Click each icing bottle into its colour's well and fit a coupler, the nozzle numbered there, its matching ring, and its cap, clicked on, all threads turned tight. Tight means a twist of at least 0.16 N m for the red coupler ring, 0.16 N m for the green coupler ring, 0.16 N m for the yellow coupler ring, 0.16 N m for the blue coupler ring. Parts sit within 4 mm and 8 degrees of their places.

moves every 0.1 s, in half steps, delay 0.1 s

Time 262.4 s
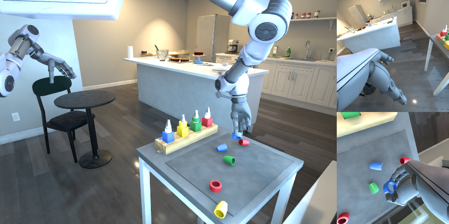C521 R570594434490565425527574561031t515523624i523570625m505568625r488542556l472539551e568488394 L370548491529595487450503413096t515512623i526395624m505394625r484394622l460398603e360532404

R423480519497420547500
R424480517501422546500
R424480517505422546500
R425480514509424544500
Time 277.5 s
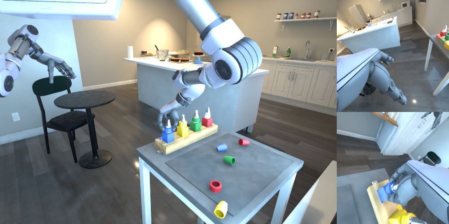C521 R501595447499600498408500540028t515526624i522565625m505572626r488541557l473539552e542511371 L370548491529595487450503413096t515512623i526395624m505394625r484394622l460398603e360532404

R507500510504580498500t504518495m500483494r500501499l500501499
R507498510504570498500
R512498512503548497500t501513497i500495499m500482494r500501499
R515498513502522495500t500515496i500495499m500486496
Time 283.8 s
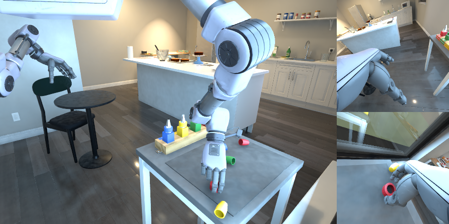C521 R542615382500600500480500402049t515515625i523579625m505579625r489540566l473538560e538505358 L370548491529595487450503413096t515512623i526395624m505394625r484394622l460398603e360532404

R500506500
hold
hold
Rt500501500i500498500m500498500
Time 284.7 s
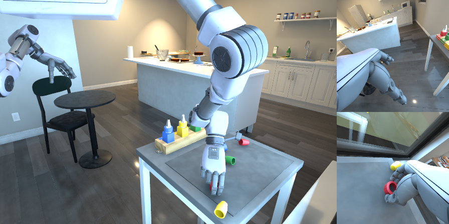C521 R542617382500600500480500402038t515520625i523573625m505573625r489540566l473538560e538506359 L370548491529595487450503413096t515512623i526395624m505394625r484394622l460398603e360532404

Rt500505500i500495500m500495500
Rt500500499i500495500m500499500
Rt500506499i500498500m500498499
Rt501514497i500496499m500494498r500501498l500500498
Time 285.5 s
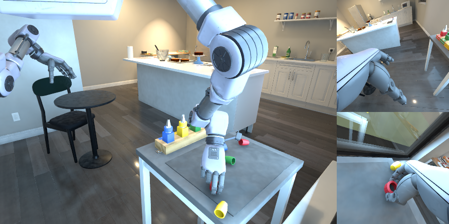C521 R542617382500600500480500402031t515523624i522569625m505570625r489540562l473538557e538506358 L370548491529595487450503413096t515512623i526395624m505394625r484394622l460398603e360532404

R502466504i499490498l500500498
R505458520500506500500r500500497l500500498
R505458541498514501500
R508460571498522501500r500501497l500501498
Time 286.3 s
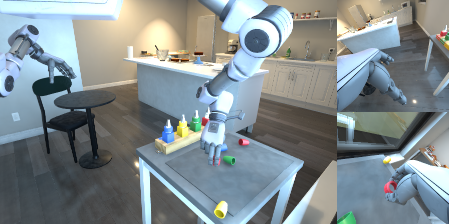C521 R545601406500600500453500411031t515523624i522569625m505570625r488541557l473539553e560494376 L370548491529595487450503413096t515512623i526395624m505394625r484394622l460398603e360532404

R512470600500542500500
R512470600500544500500r500501499l500501499
R512470600501546502500
R513468602501546502500
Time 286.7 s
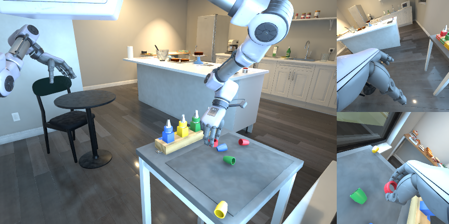C521 R547595427500600499428500430031t515523624i522569625m505570625r488542556l472540551e568487393 L370548491529595487450504413096t515512623i526395624m505394625r484394622l460398603e360532404

R512468600500548500500
R512470600500546500500
R511470598503546501500
R511470598503544501500
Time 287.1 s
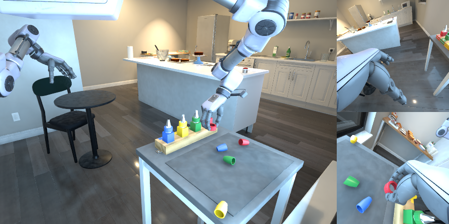C521 R550588448500600500409500459031t515523624i522569625m505570625r488543556l472540551e571484404 L370548491529595487450503413096t515512623i526395624m505394625r484394622l460398603e360532404

R511470598500544500500
R509470599500542500500
R511468603502540499500
R513470602502536499500
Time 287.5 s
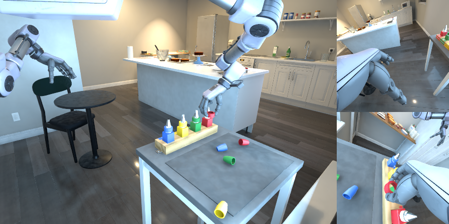C521 R552581469500600500401500489031t515523624i522569625m505570625r488543556l472540551e570486411 L370548491529595487450503413096t515512623i526395624m505394625r484394622l460398603e360532404

R511472598500532500500
R508478586500526500500
R507488569502520499500
R504502544502512499500
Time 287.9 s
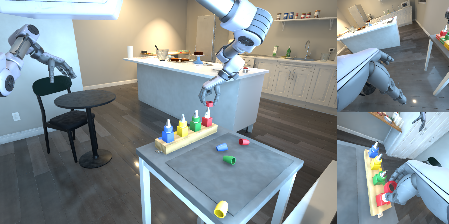C521 R554576487500600500400500509031t515523624i522569625m505570625r488543556l472540551e565493418 L370548491529595487450503413096t515512623i526395624m505394625r484394622l460398603e360532404

R503512521502506499500
R501512506
hold
hold
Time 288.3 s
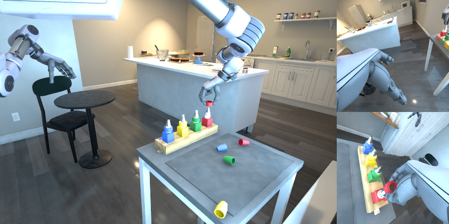C521 R554578490500600500401500511031t515523624i522569625m505570625r488543556l472540551e563497420 L370548491529595487450503413096t515512623i526395624m505394625r484394622l460398603e360532404

hold
R501512502497500499500
R500524504
R497534503497500499500
R498540501
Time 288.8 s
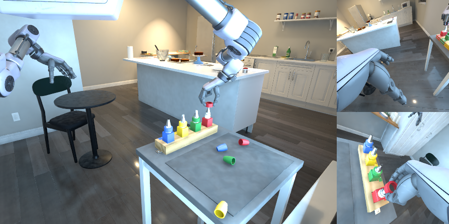C521 R554582491500600499401500511031t515523624i522569625m505570625r488543556l472540551e559502421 L370548491529595487450503413096t515512623i526395624m505394625r484394622l460398603e360532404

R500538500
R500534500
R500526500500500500500
R498522501
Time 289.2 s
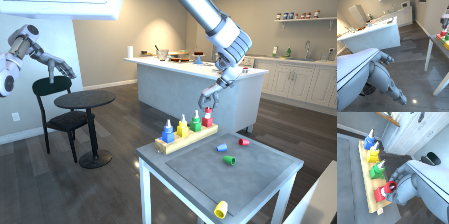C521 R554589491500600498401501511031t515523624i522569625m505570625r488543556l472540551e554507424 L370548491529595487450503413096t515512623i526395624m505394625r484394622l460398603e360532404

R500518500
R500514500500504500500
R502508499500520500500
R502504499500538500500
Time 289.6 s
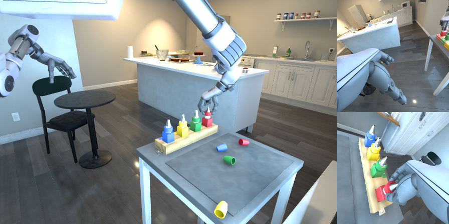C521 R554593491500600498401500514031t515523624i522569625m505569625r488543556l472540551e553508424 L370548491529595487450503413096t515512623i526395624m505394625r484394622l460398603e360532404

R502504499499558498500
R502502499499574498500
R502502499502582499500
R504504498502586499500
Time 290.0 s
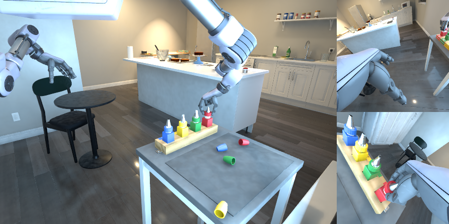C521 R554593491500600498417501555031t515523624i522569625m505570625r488543556l472540551e560502412 L370548491529595487450503413096t515512623i526395624m505394625r484394622l460398603e360532404

R504504498500580500500
R504504498500574500500
R504504498502572499500
R504504498501572497500
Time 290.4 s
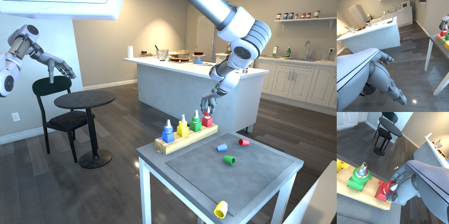C521 R554593491498600498459501591031t516524624i522569625m505570625r488543556l472540551e560502400 L370548491529595487451503413096t515512623i526395624m505394625r484394622l460398603e360532404

R502502499502570499500i499489497m500490498
R502502499502564499500
R504502498502548499500
R504502498501528497500
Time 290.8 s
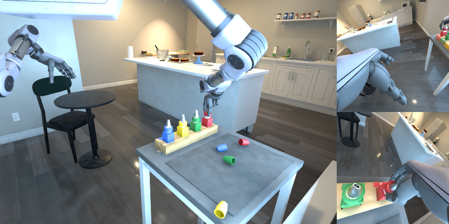C521 R554593491498600499504501600031t516523625i522569625m505569626r488543556l472540551e553509393 L370548491529595487450503413096t515512623i526395624m505394625r484394622l460398603e360532404

hold
hold
R503504503489500500500t501518496i499491498m500492498
R506508508479500503500t500507498i500496499m500497499
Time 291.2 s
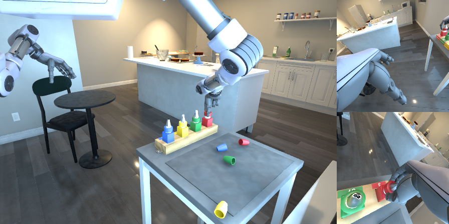C521 R554593491499600500512501599031t516523625i522569625m505569626r488543556l472540551e552511394 L370548491529595487450503413096t515512623i526395624m505394625r484394622l460398603e360532404

R505508511475500503500t500501500i500501500m500501500
R505510511476500500500t500501499
R503510512476500500500t499502500i500502501m500503501
R500506515477500502500t499502499i500502500m500502500
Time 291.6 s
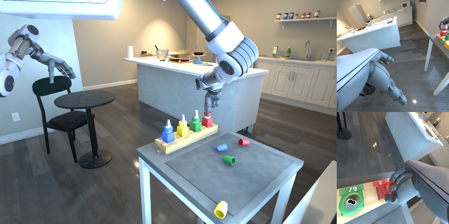C521 R555595492498598483512518598037t516518625i522569625m505570625r488543556l472540551e550514402 L370548491529595487450503413096t515512623i526395624m505394625r484394622l460398603e360532404

R488502523486498502500t499502500i500503500m500503500
R478502530t499501500i501506500m500506500r500499502l500499502
R477500537t500501500i501509500m500509500r500499505l500499504
R484498542t501501499i501510500m500510500r500497506l500499504
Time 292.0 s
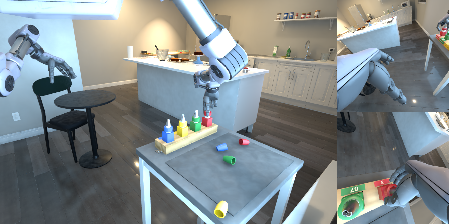C521 R552596495497596474511526596051t514509625i523574625m505575626r488542557l472540552e545518408 L370548491529595487450503413096t515512623i526395624m505394625r484394622l460398603e360532404

R502498543t500502499i501508500m500508500r500498506l500499505
R517498538r500499505l500499504
R531496525499500498500t496506500r500500504l500499504
R539496513t493506500i500501500l500499502
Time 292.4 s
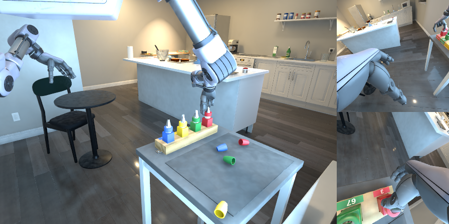C521 R551596503496597474512526596063t522506624i524583625m505584626r489540564l473538558e542520415 L370548491529595487451503413096t515512623i526395624m505394625r484394622l460398603e360532404

R546498499
R548500485t486503500
R536504468t486495500
R516506462t491490500
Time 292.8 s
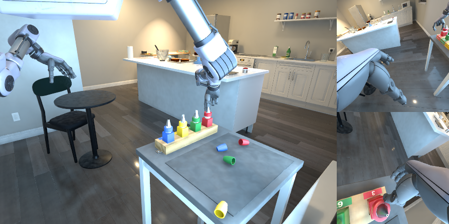C521 R559595503497597474513526596049t515520624i524584625m505584626r489540566l473538559e546517415 L370548492529595487450504413096t515512623i526395624m505394625r484394622l460398603e360532404

R496506467t496489500
R486502473t500491500
R476500480t502493500
R468500488t504496500
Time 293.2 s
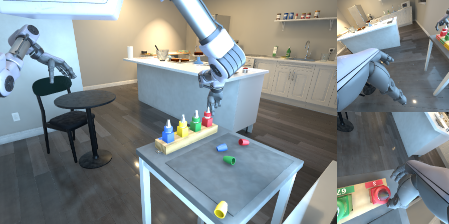C521 R559596497497597474512526596061t508508624i524584625m505584626r489540566l473538559e548516409 L370548491529595487450503413096t515512623i526395624m505394625r484394622l460398603e360532404

R466502502t505499500
R467500515t506501500
R474500525t506504501
R484500533t505506501
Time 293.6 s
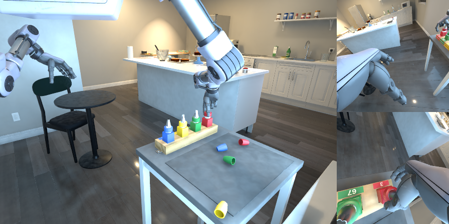C521 R552596497497596474512526596067t513502624i524584625m505584626r489540566l473538559e544519409 L370548491529595487450503413096t515512623i526395624m505394625r484394622l460398603e360532404

R500498535t503508501
R516498530t501510501
R530498522t498511500
R539498513t494511500
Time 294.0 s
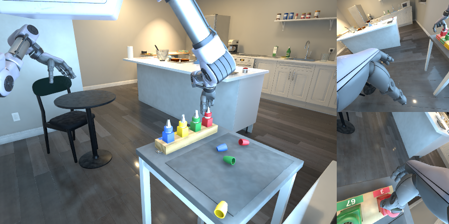C521 R551597503496597474512526596064t522505625i524584625m505584626r489540566l473538559e541520415 L370548491529595487451503413096t515512623i526395624m505394625r484394622l460398603e360532404

R545500497
R545502484
R534506469t488496500
R519508463t490490500
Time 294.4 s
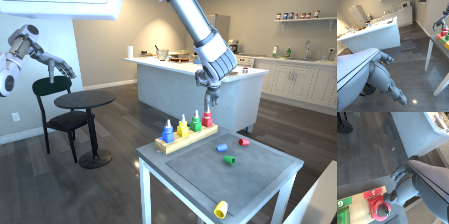C521 R559596504497597474512526596047t518522624i524584625m505584626r489540566l473538559e545518415 L370548491529595487451504413096t515512623i526395624m505394625r484394622l460398603e360532404

R501508462t493487500
R485504467t498486500
R473502475t501489500
R470502483t504492500
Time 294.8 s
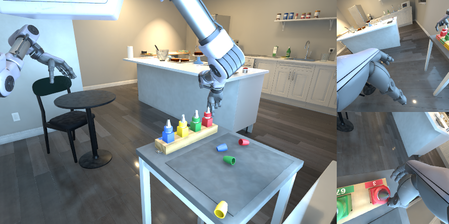C521 R559597497497596474512526596060t508509624i524584625m505584626r489540566l473538559e547516409 L370548491529595487450503413096t515512623i526395624m505394625r484394622l460398603e360532404

R479502492t505497500
Rt505501500
R500500500t504504501
Rt503505501
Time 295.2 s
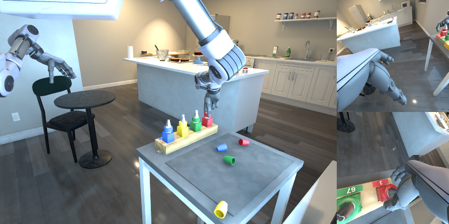C521 R555597495497597474512526596065t513504624i524584625m505584626r489540566l473538559e547517407 L370548491529595487450503413096t515512623i526395624m505394625r484394622l460398603e360532404

R496500502
R487498510t502505500
R477498521t502505500
R476498530t502506500
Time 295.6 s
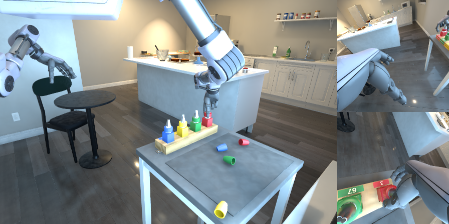C521 R553597496497596474512526596065t515504624i524584625m505584626r489540566l473538559e545518408 L370548491529595487450503413096t515512623i526395624m505394625r484394622l460398603e360532404

R485496535t502508500
R502496534t500509500
R516498530t498510500
R530498522
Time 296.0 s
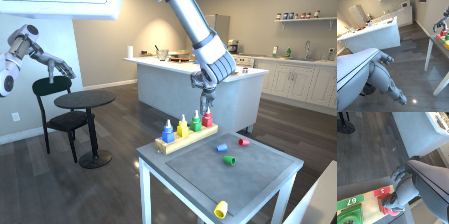C521 R551597503496597474512526596060t521509624i524584625m505584626r489540566l473538559e541521414 L370548491529595487451503413096t515512623i526395624m505394625r484394622l460398603e360532404

R538498511t493506500
R545500497t491503500
R543504483t489497500
R531504471t491492500
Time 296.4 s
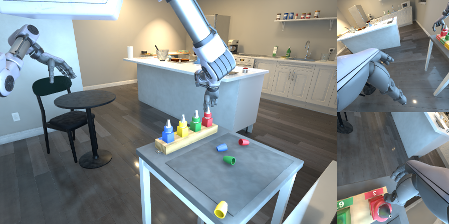C521 R558596504497597474512526596048t516521624i524584625m505584626r489540566l473538559e544519416 L370548491529595487451504413096t515512623i526395624m505394625r484394622l460398603e360532404

R515504465t494489500
R500504465t498487500
R486504469t501488500
R476502480t503492500
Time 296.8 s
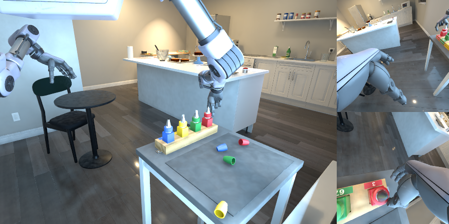C521 R559597497497596474512526596060t509509624i524584625m505584626r489540566l473538559e547516410 L370548491529595487450503413096t515512623i526395624m505394625r484394622l460398603e360532404

R467500491t505495500
R464500503t505499500
R466502513t506502500
R474500525t505504500
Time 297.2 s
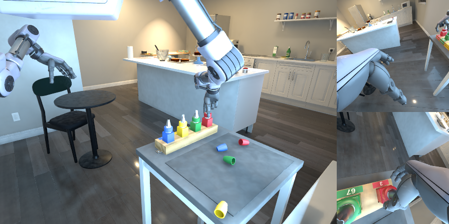C521 R553597496497596474512526596067t513502624i524584625m505584626r489540566l473538559e544519409 L370548491529595487450503413096t515512623i526395624m505394625r484394622l460398603e360532404

R486500533t504506500
R502498534t502507500
R515498533t499508501
R529498531t497508501
